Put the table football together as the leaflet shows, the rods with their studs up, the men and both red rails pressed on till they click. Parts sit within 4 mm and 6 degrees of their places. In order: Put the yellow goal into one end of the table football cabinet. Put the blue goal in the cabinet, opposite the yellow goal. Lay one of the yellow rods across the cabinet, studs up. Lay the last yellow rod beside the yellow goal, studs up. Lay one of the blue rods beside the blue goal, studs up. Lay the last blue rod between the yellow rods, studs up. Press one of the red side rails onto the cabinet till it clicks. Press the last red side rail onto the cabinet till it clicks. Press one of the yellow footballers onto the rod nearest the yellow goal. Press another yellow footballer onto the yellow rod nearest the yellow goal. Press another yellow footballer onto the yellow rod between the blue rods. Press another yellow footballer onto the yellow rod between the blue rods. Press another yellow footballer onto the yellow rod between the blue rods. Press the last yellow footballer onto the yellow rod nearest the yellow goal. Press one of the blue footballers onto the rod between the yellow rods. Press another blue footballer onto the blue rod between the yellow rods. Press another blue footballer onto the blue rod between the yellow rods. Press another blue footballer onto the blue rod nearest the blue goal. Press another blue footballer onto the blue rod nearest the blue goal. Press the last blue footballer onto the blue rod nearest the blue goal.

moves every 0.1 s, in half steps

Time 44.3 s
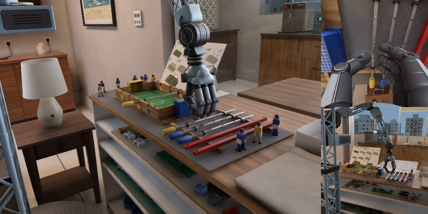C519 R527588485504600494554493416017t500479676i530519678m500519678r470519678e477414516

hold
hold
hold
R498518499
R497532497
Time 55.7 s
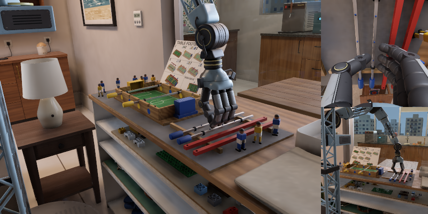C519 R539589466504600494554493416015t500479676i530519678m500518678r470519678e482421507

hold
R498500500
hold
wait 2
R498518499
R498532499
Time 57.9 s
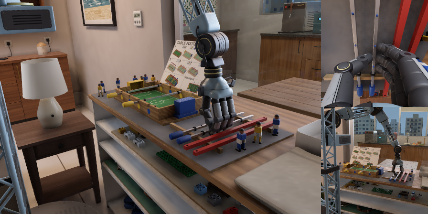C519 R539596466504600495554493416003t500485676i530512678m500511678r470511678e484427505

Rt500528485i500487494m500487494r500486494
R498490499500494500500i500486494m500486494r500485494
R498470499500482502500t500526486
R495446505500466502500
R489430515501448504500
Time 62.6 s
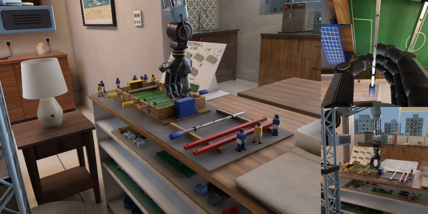C519 R512587533498600507446493584002t500486675i530512678m500511678r470511678e476407503

R498506500
R498504499
hold
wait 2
Rt500513494i500493497m500492497r500492497
Rt500499500i500499500m500499500r500499500
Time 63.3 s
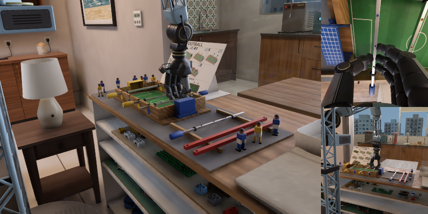C519 R512587533498600507446493584002t500486675i530512678m500511678r470511678e477408503

Ri500501500m500501500r500501500
hold
Rt500500499i500501500m500501500r500501500
Ri500501500m500501500r500501500
Rt500496500i500505500m500505500r500505500
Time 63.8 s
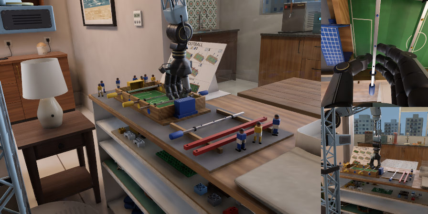C519 R512587533498600507446493584007t500483675i530514678m500513678r470513679e477408503

Rt500495500r500506500
Rm500504500
Rt500498500
R500488498
R499464496r500500499
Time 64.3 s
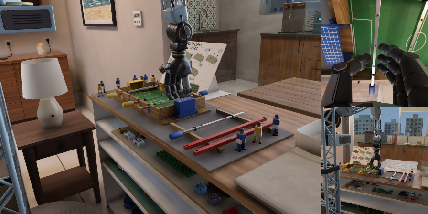C519 R512587533498600507446493584016t500479675i530518678m500518678r470519679e476407503

R506442476
R519434439e490474453
R532446407500500502500
R539468387
R541488380
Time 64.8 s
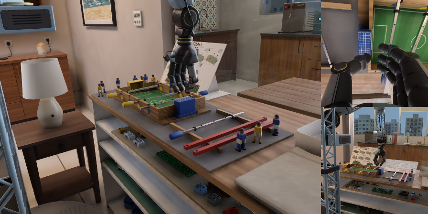C519 R519573516497600507446493584016t500479675i530518678m500518678r470518678e472397487

R543498377
R543504377
R543512377498502500500
R537532387
R531556405
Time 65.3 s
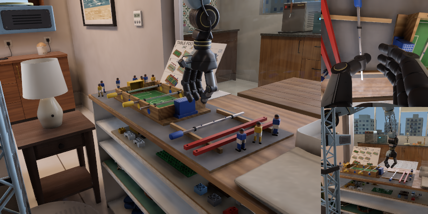C519 R530575484497600506446493584016t500479675i530518678m500518678r470518678e472404463

R520570435e538588480
R510564468e536578505
R502544493e530558519
R496520501e522538523
hold
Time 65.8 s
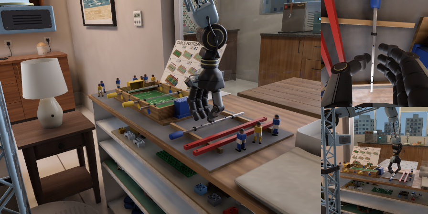C519 R533588475496600506447493584016t500479675i530518678m500518678r470518678e477416458

hold
hold
hold
R500516500
R500532500
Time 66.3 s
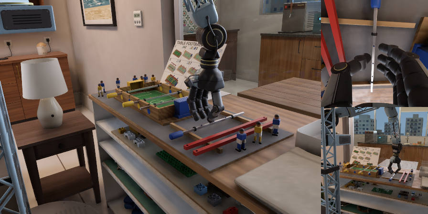C519 R533589475497600506447493584016t500479675i530518678m500518678r470518678e477417458

R500538500
R498530499
R498516499
hold
hold
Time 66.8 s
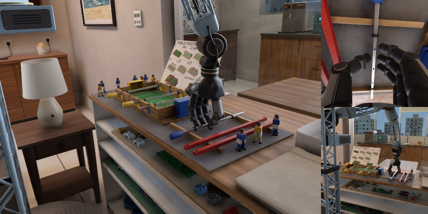C519 R534595476497600506447493584016t500479675i530518678m500518678r470518678e479422459

hold
Rt500503500i500496500m500496500r500497500
R498502499t500504500i500495500m500495500r500496500
Ri500495500m500495500
Rt500504501i500495500m500495500r500496501
Rt500504501i500495500m500495500r500496501
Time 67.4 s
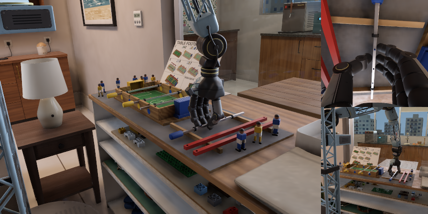C519 R534595475497600506447493584007t500483676i530513678m500513678r470514678e479422459

Rt500504500i500495500m500494500r500495500
Rt500499500i500500499m500499500r500494500
Rt500507497i500497498m500496498r500497498
Rt500518492i500491496m500491496r500492496
Rt500527486i500486495m500486494r500488494
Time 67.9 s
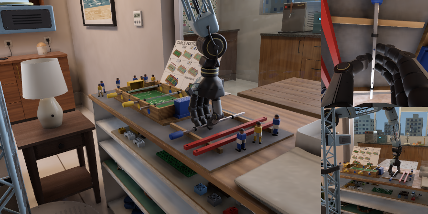C519 R534595475497600506447493584003t500484676i530511678m500511678r470511678e479422459

R498488499500504500500t500529485i500485494m500485493r500486494
R498468500500514500500
R492446510498528500500t500527486m500484493
R483432529496542501500
R474434550497552503500
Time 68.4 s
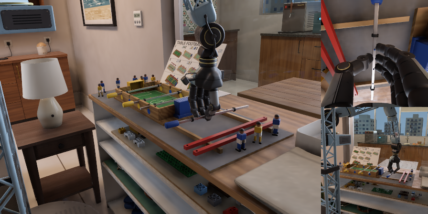C519 R532585478498600505464494593002t500486675i530510678m500510678r470511678e477412464

R467448566497558503500
R463466572496564501500
R461480574496568501500
R461488574497568503500
R463492574497570503500
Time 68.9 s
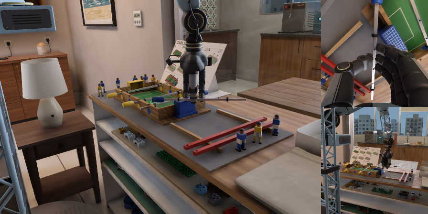C519 R523576497499600504522497598002t500486675i530510678m500510678r470511678e473400487

R463494573496570501500
R463496572496572501500e494510628
R465498571496572501500e489514627
R464502569496572499500
R464502569498572499500
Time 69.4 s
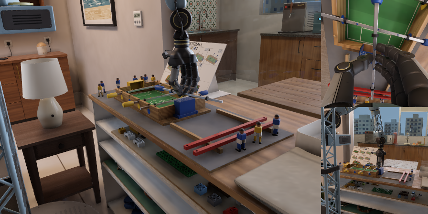C519 R514576516500600501578500563002t500486675i530510678m500510678r470511678e468397514

R462500570498574499500
R464500569498574499500
R463500572498572499500
R463500572499572496500
R463500572499572496500
